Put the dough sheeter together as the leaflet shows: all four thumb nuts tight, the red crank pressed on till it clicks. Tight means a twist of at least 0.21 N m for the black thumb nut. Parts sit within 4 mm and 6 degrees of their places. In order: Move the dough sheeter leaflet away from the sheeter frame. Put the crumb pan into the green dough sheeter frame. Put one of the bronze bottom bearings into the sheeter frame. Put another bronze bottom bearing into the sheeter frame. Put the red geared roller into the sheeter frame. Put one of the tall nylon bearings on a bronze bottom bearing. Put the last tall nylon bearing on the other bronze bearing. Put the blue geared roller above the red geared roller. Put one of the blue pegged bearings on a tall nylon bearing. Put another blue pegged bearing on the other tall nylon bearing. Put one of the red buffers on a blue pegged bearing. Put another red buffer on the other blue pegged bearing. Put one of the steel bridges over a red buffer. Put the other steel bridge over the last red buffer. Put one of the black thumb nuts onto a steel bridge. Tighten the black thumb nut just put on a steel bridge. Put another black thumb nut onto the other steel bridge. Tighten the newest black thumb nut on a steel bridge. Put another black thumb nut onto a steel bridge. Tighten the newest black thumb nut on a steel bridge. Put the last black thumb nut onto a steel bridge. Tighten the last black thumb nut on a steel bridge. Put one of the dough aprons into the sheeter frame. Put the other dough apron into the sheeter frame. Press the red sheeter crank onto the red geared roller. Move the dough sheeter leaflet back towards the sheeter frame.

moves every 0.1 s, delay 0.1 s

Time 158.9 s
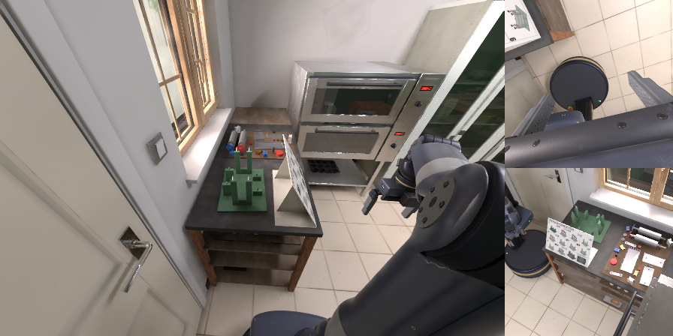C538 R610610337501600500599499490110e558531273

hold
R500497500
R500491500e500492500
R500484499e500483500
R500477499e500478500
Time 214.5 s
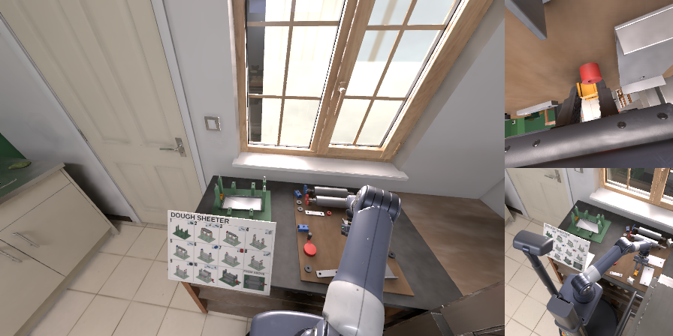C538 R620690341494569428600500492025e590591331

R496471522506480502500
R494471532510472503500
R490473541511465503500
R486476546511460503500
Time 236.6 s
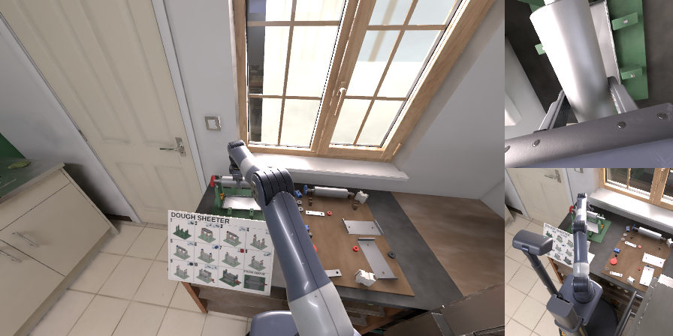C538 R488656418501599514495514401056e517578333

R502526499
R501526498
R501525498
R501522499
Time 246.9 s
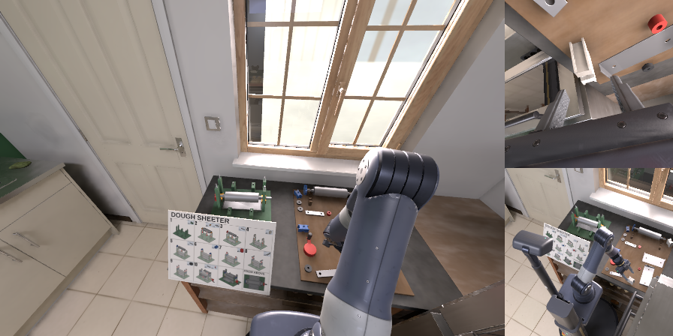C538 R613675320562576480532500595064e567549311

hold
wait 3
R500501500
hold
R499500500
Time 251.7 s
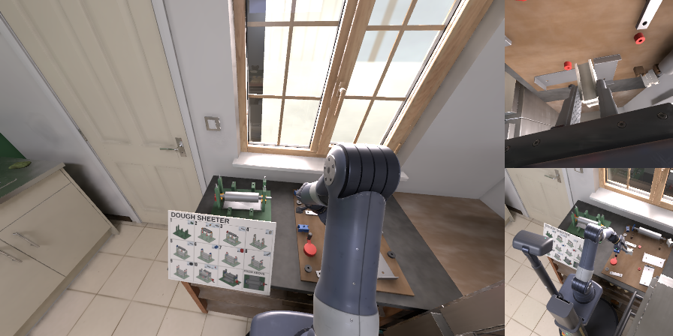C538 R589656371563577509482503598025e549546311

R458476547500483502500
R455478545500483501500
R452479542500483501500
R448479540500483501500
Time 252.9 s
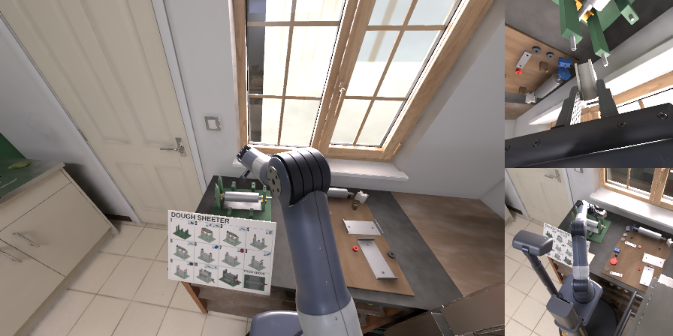C538 R516633416536578550417502556025e523552314

R434490509501482501500
R432491506502481500500
R433493502502481500500
R434495499502482501500
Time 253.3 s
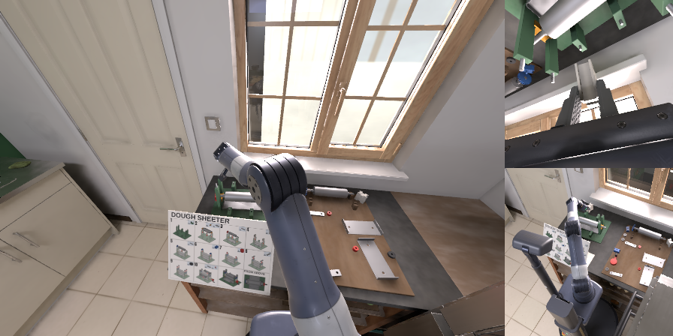C538 R486629419521577560405501531025e514556314

R436498496502483501500
R445505494502485500500
R458514494502488500500
R474521495502492501500
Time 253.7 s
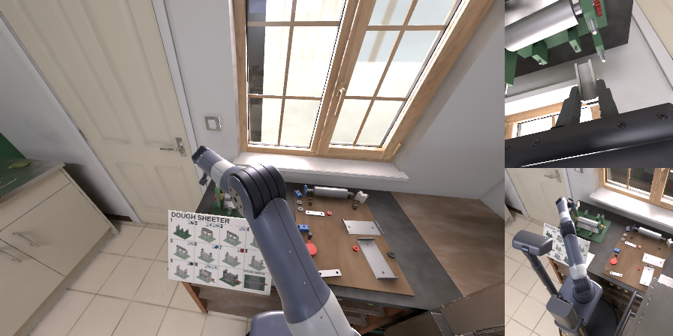C538 R462632417507576565400501510025e505561314

R488524497501496501500
R497520498
R500513499
R501507498
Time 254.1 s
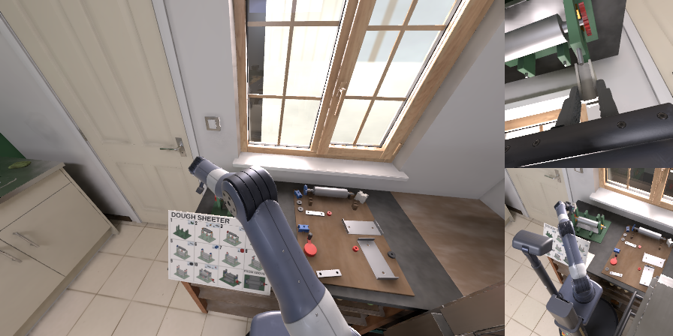C538 R458641416504575566400500506025e503564315

hold
hold
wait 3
R502498499
hold
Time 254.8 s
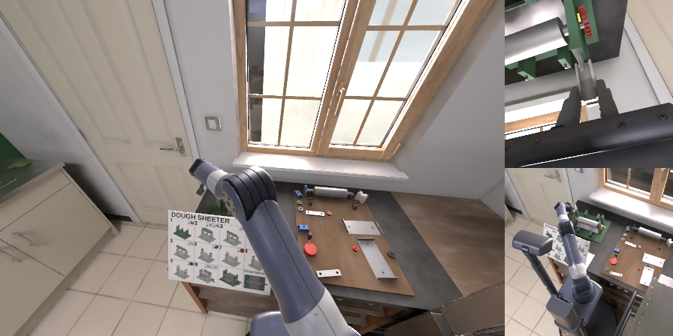C538 R458642416504575566400500506025e503564315

R502498499
hold
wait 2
R500500498501500500500
R500501498
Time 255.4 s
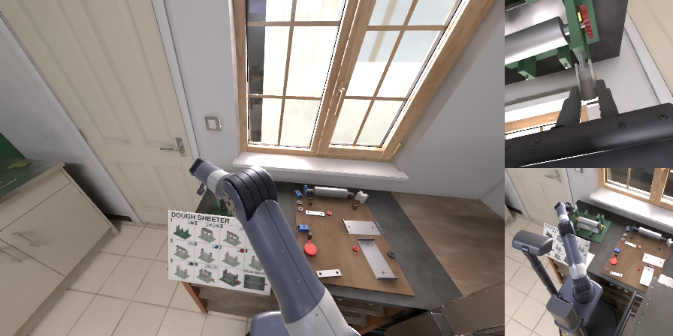C538 R458642416504575566400500506025e503564315

R500502498501500500500
R500503499
R500504499
R501503499
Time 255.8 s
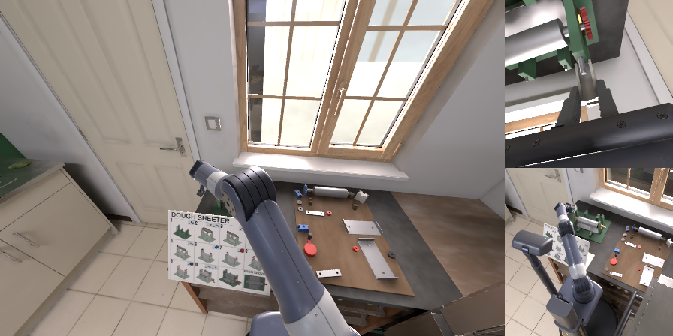C538 R458643416504575566400500506025e502565315

R501501499
hold
R501499499
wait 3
R501499499
R501503499
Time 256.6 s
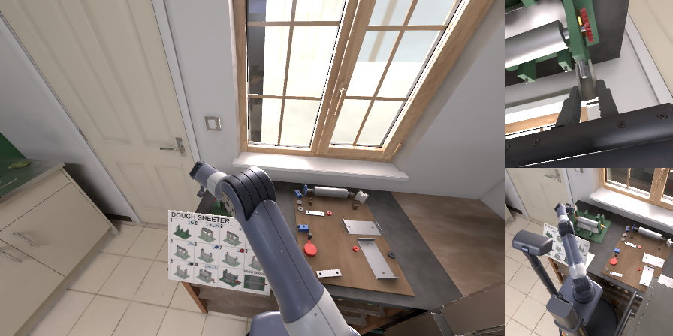C538 R458644416504575566400500506025e502565316

R501509499
R501517499
R501524499
R501528499
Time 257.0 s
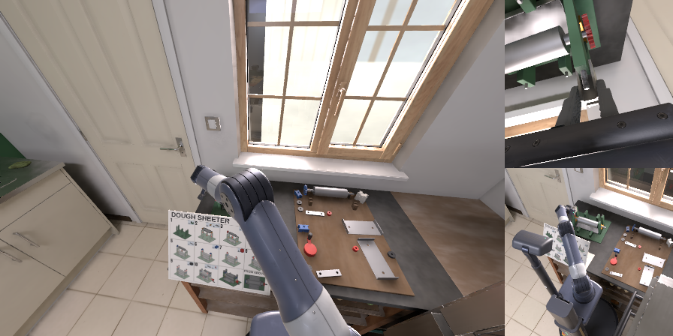C538 R458652416504575566400500506025e501568317

R501528499
R501528499
R501526499
R501520499
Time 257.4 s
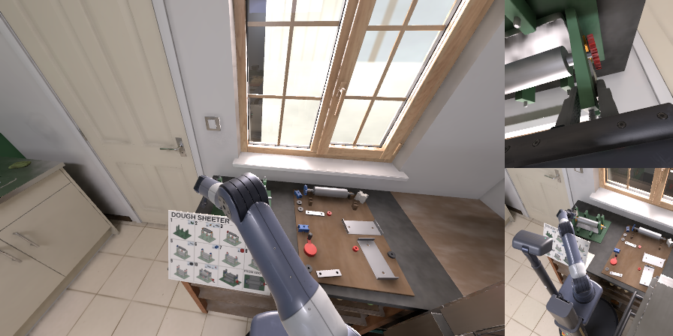C538 R458664416504575566400500506025e499574320

R501514499
R501507499
R501503499
hold
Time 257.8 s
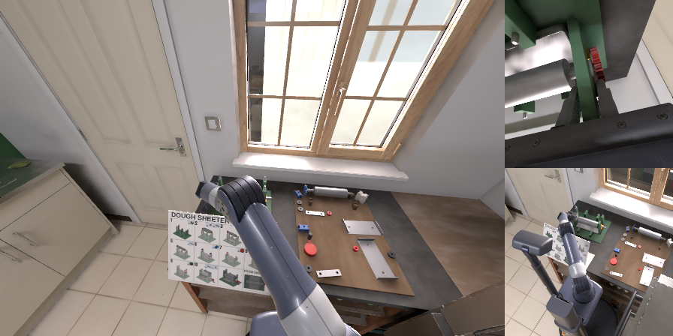C538 R458669416504575566400500506025e498577322

hold
R501499499500500500537
hold
hold
R501499499
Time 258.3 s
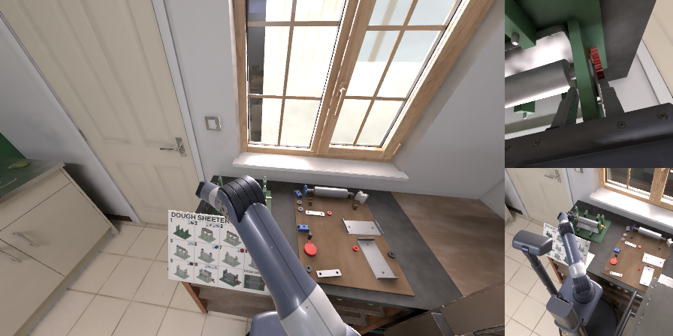C538 R458669416504575566400500506042e498577322

hold
hold
hold
hold
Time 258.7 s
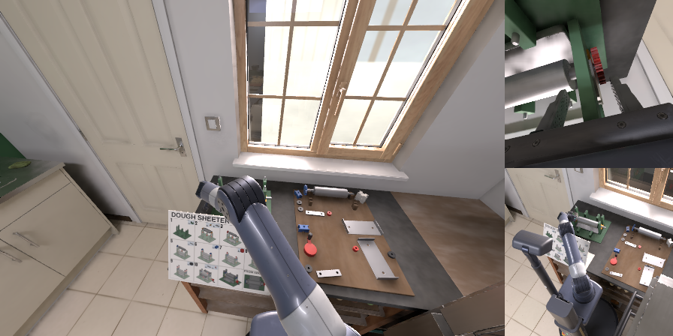C538 R458669416504575566400500506062e498577322

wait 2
R501497499
R501493499
R501485499
R501477499
R501470499
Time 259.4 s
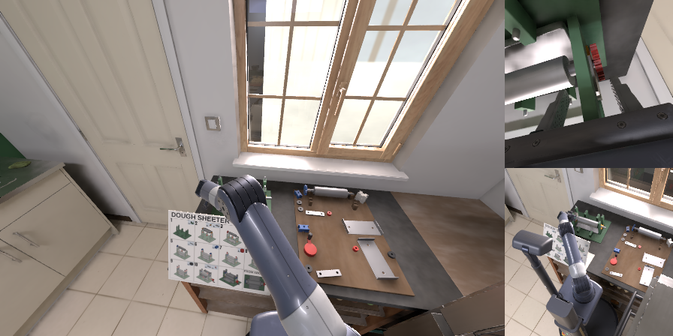C538 R458665416504575566400500506062e499573320

R500464499
R503462501
R509462505500501500500
R519469512499503500500
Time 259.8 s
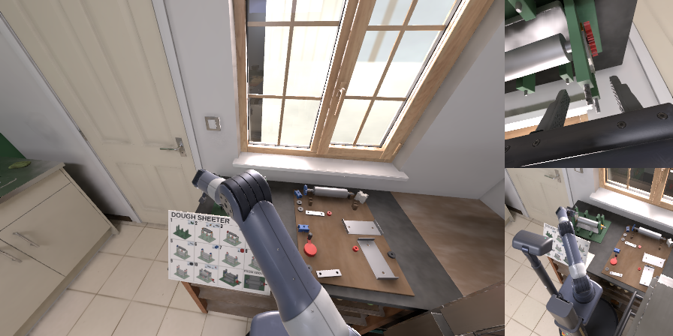C538 R459650417504575566400500506062e502566317

R531480520499504500500
R543493527499505500500
R553503531499506500500
R558508531499506500500
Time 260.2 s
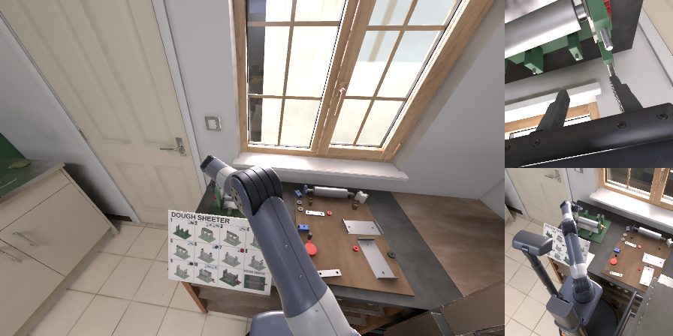C538 R474643427508576565401500513062e510567322

R560510530499507500500
R560508527500507500500
R562509525500506500500
R563509520500506500500
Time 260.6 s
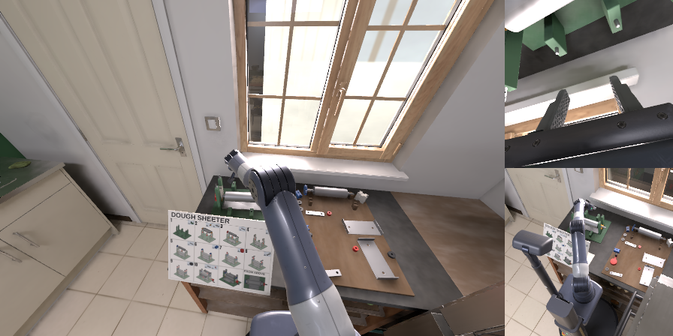C538 R500647440515577562403501522062e520572330

R564509516499507500500
R566508510499507500500
R567509502500506500500
R567509495500506500500
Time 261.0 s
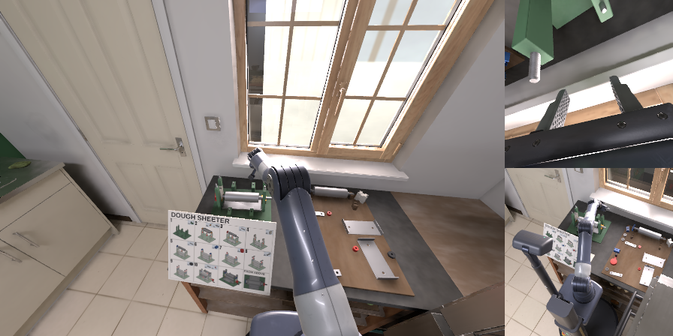C538 R528652446521578560405501532062e532573334

R567508491500506500500
R567509489500506500500
R567508488500507500500
R566508488500507501500
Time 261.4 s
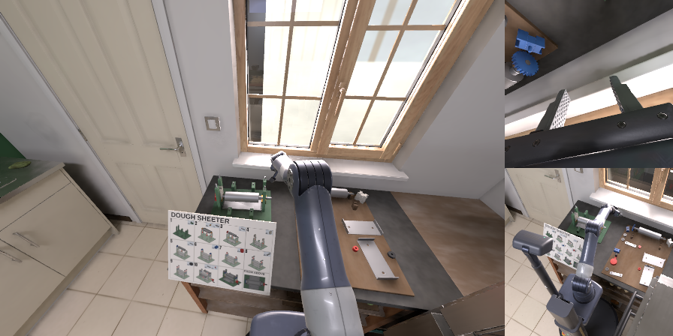C538 R557656443526578557408501540062e545571334

R566509488501506500500
R566509488501506500500
R566509488500506500500
R565508488500506500500
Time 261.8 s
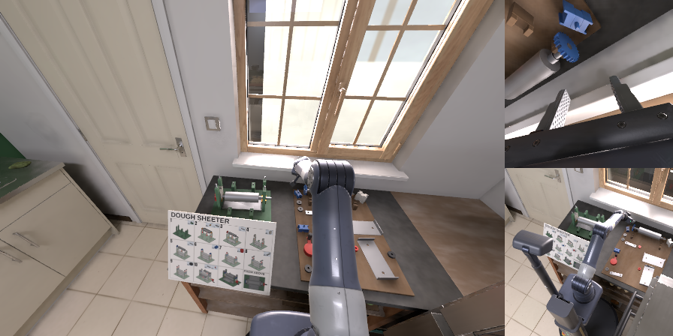C538 R586661438530578555413500549062e559572334

R566508488501506499500
R566508488501506499500
R566508489501505500500
R567507489501505500500
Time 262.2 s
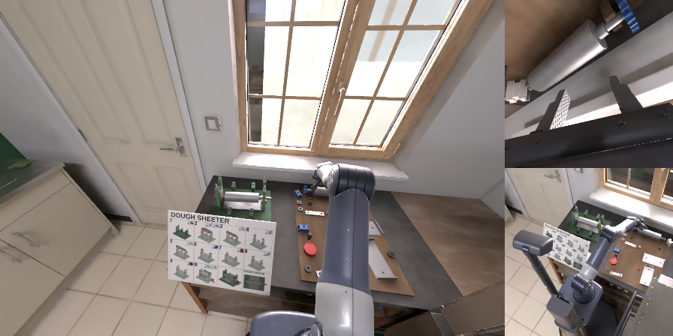C538 R615665433536577553417500556062e573577333

R566508489501506499500
R566509489501506499500
R564508489501506499500
R561507490501506499500
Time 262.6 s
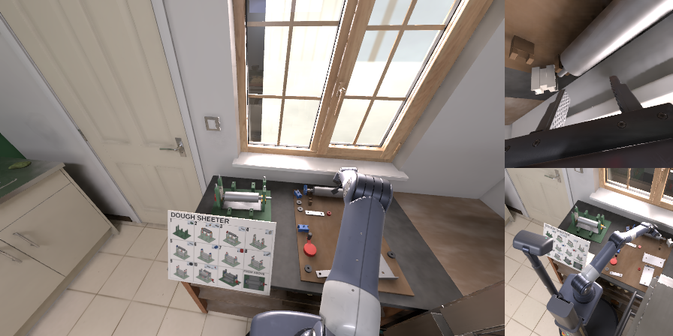C538 R644669429540576550422500563062e586587332

R552506493501505499500
R539505496
R525503498500502499500
R513500499
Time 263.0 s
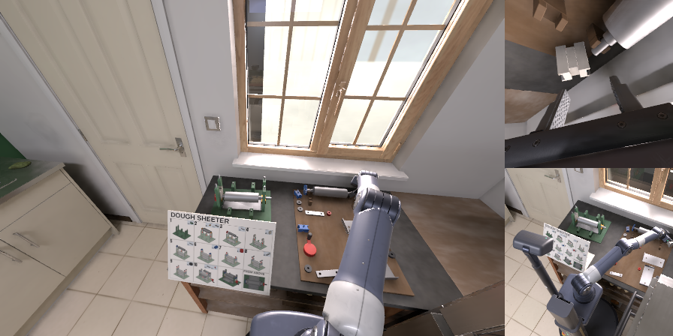C538 R664672426544576548426500567062e595600331

R504499499
hold
hold
hold
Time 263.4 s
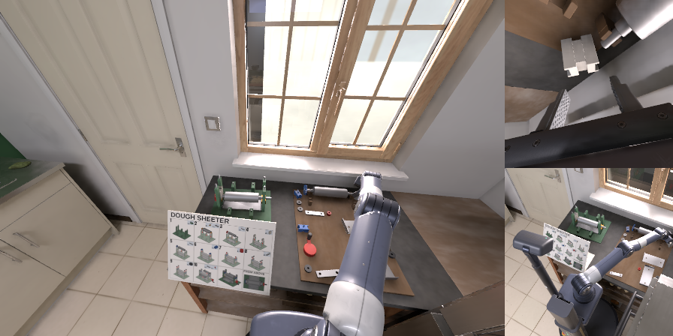C538 R666672426545576548427500568062e595601331

R500499499
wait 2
R499499499501501500500
R500501499501503500500
R501504499500506500500
R502510498500508500500
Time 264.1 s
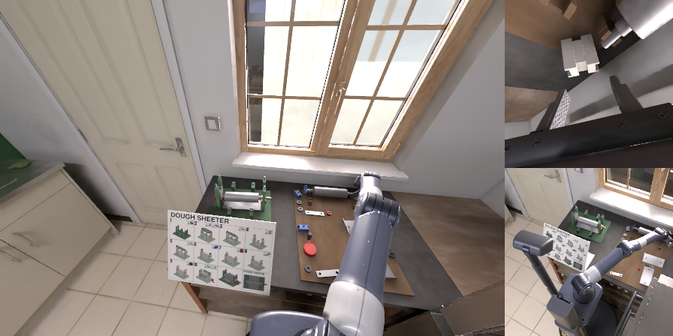C538 R667672426546575547429500570062e595602332

R502515498500509500500
R501518498500507500500
R500518499500505500500
R500513499
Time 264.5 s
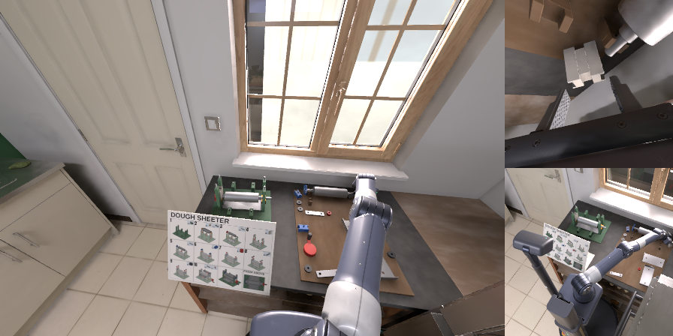C538 R667679426551576541437500578062e594610334

R500508499
R500503499
hold
hold
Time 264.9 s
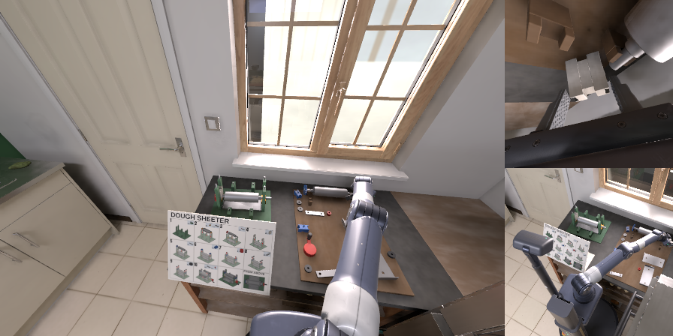C538 R668683426551576541438500579062e594612334

hold
hold
R498499499
hold
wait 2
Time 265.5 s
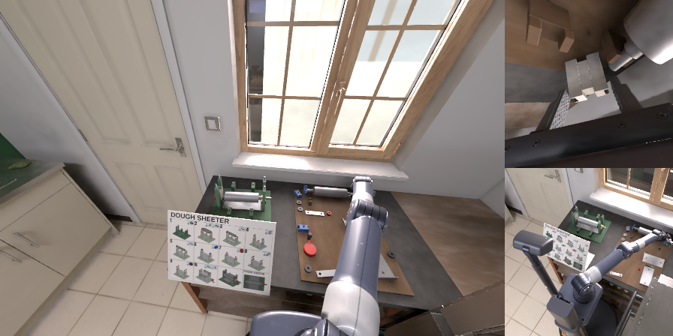C538 R667683426551576541438500579062e594612334

R499499499500500500478
hold
hold
hold
hold
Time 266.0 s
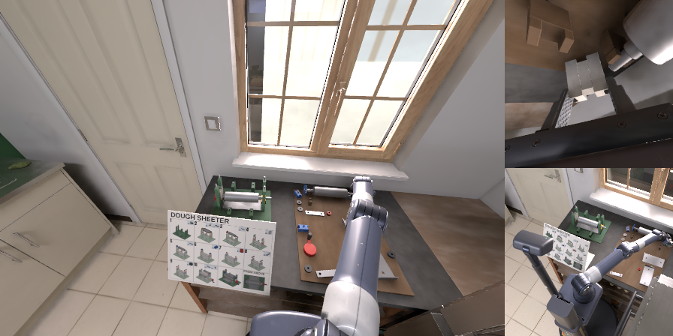C538 R667683426551576541438500579051e594612334

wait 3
R500496499
R500492499
R499482499
R499469499
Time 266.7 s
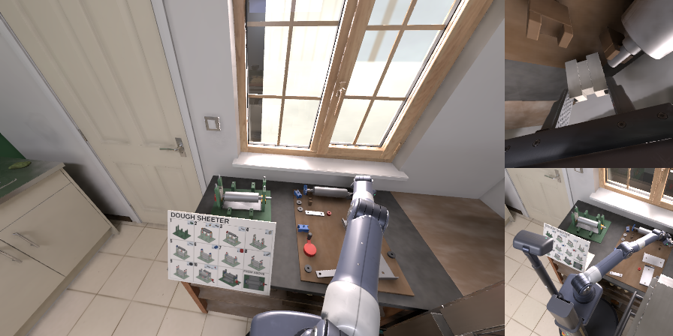C538 R667680426551576541438500579051e594609334

R494460499500502501500
R485459499499504502500
R471468499498509504500
R456481499497514505500
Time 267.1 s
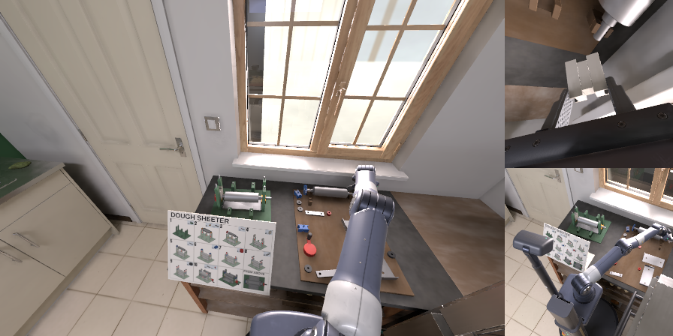C538 R660664426551578536444498583051e589596334

R445494497496519505500
R438501494496523504500
R436505491497525500500
R436507488499526497500
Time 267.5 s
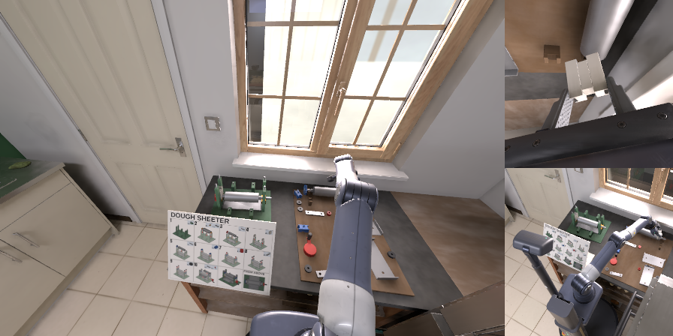C538 R635663424556582515473500596051e575591338

R444512486500525494500
R455519487501521493500
R469527490501514495500
R483531493500508497500
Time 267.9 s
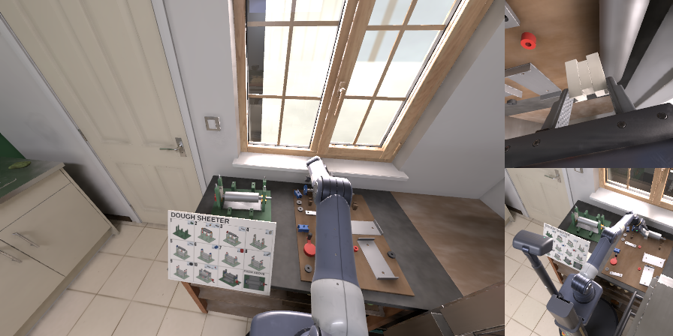C538 R616671419564576498503500600051e563594343

R494527496
R499517499
R500507499501500500500
R500503499
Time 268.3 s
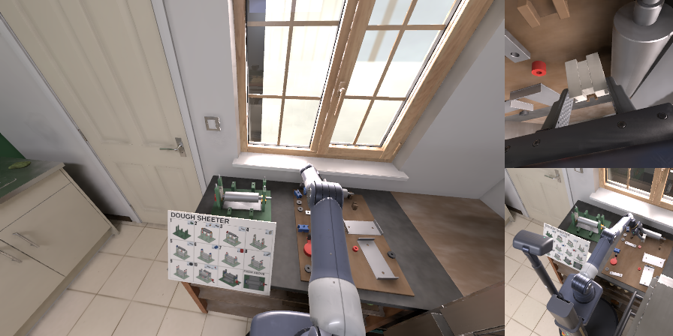C538 R614680418565576496506500600051e562600345

hold
hold
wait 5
R501500499
R501502499
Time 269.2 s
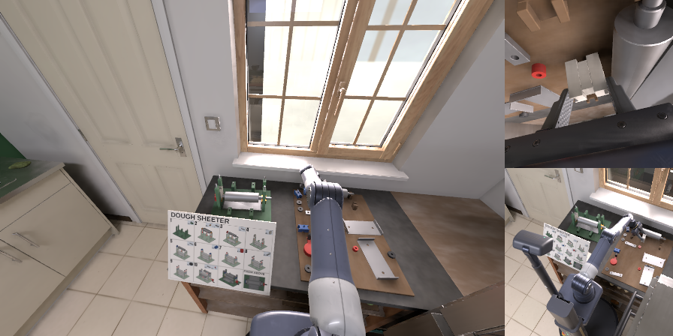C538 R614680418565576497506499600051e562600345

R500503499
R500503499
R500502499501500500500
R500503499
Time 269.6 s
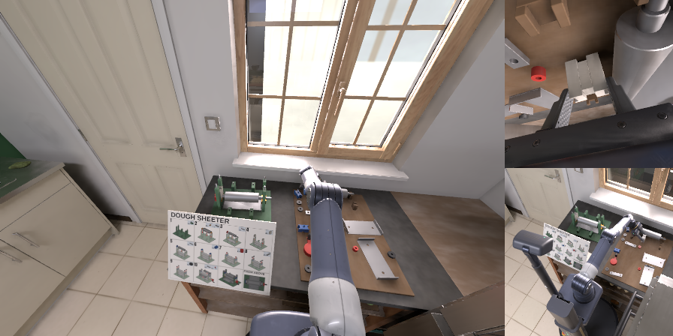C538 R614682418565576497506499600051e562601345

R500503499
R500503499
R500502499
R500499499
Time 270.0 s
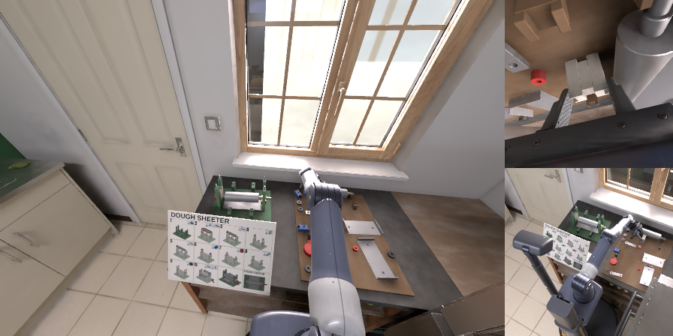C538 R614683418565576497506499600051e562602345

hold
hold
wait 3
R500499499500500500510
R500499499500500500508
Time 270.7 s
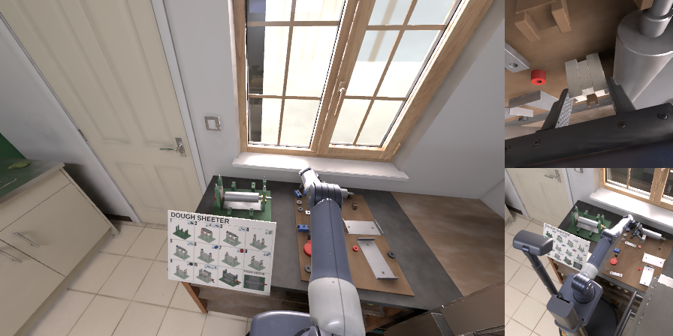C538 R614683418565576497506499600055e562602345

hold
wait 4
R500496499
R500491499
R500484498502503502500
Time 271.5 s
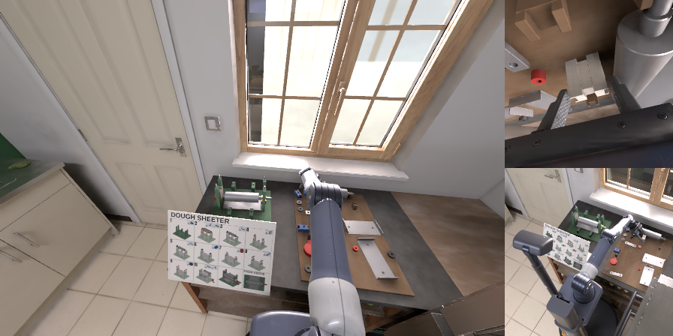C538 R614682418565576497506499600059e562601345

R501480497506508504500
R502482496511515507500
R501487496515522511500
R500494496518529515500
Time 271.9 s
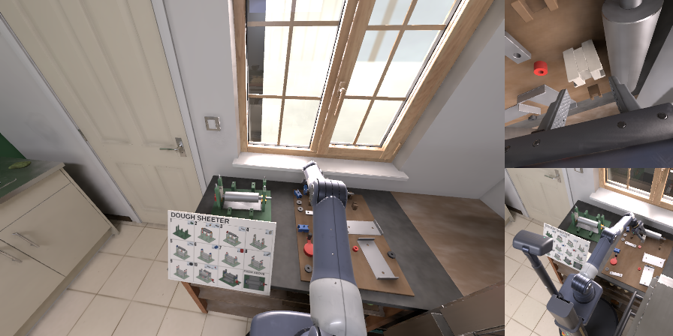C538 R614675417558581496523488597059e564595343

R500500497520533517500
R499504499520535518500
R499504501520536518500
R499503504518537518500
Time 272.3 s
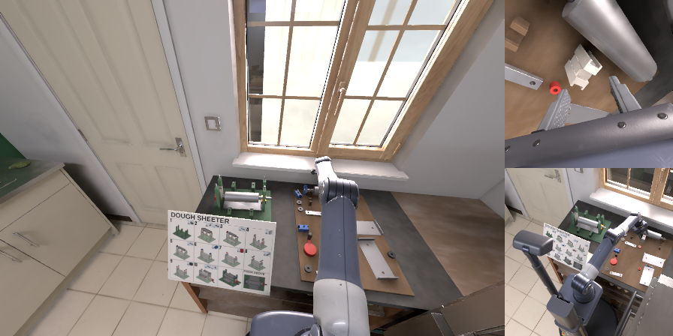C538 R614675417534594499570475567059e572593340

R499503505517537519500
R499506506515534518500
R500508506513531517500
R500511505509524514500
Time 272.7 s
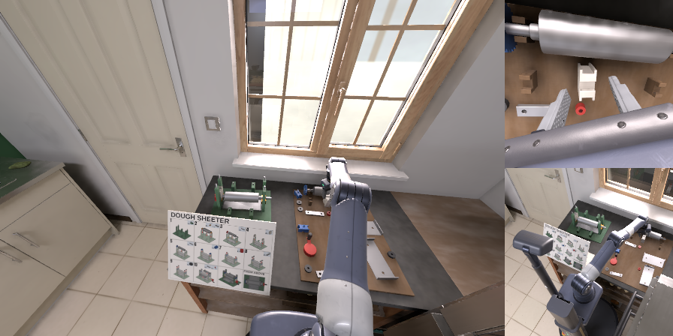C538 R614678420510599511598488516059e579594338

R500513504506516509500
R500512502503508505500
R500509500
R500505499501500500500
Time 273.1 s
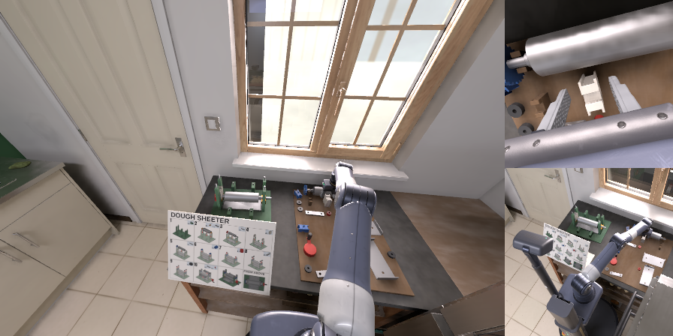C538 R614683421501598517600500494059e581598338

hold
hold
hold
R500499499500500500460
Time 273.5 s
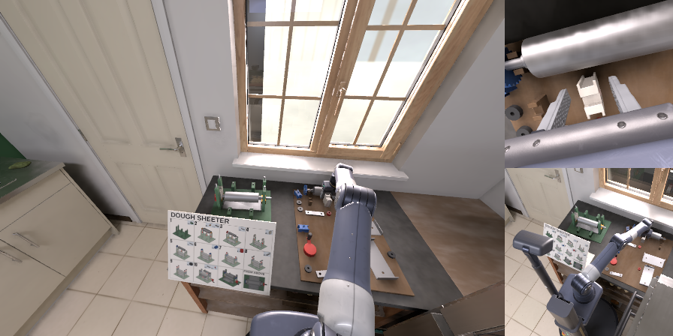C538 R614684421501598518600500495059e581597338

R499499499500500500460
R499500499500500500460
R500499499500500500468
hold
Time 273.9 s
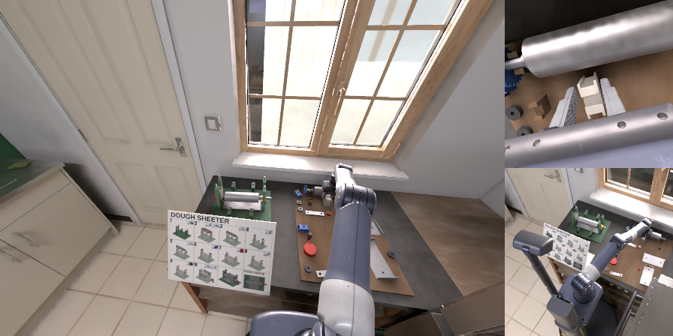C538 R614684421501598518600500494027e581597338

R500499499
hold
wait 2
R499496499
R498492500
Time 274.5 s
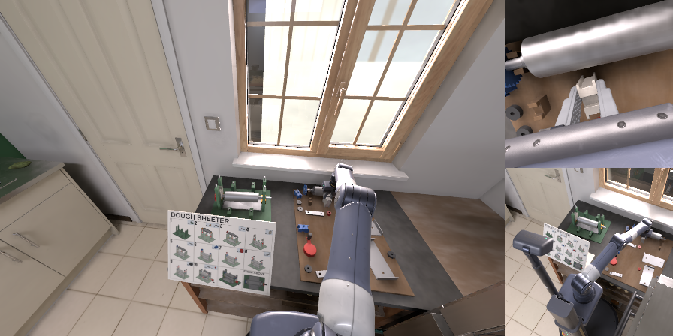C538 R614684421501598518600500494025e581597338

R490484502
R480477505
R468472508
R456470510499500500500
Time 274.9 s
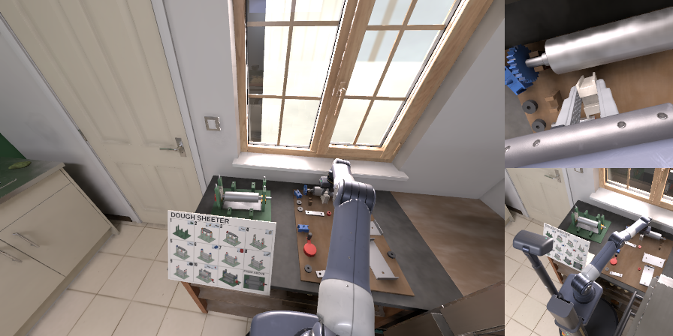C538 R605675424501598518600500494025e576591338

R449469510
R445468509
R444468506
R445469504
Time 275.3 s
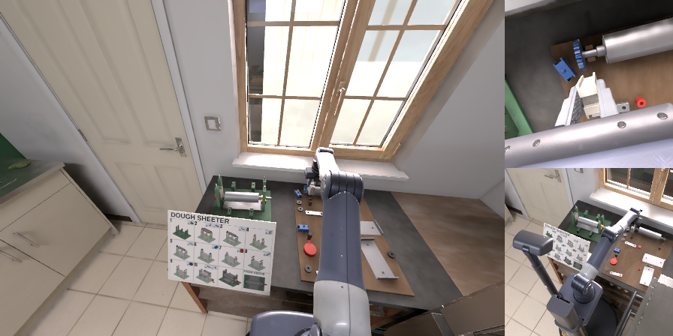C538 R582662428501598517600500494025e564581338

R444469502
R443468499
R444468496
R445468493
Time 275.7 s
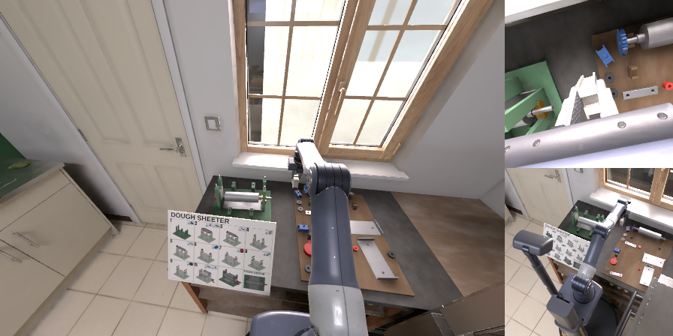C538 R557648428501598518600500494025e551573335

R446469491
R445468488
R449471486
R452475485500500500500
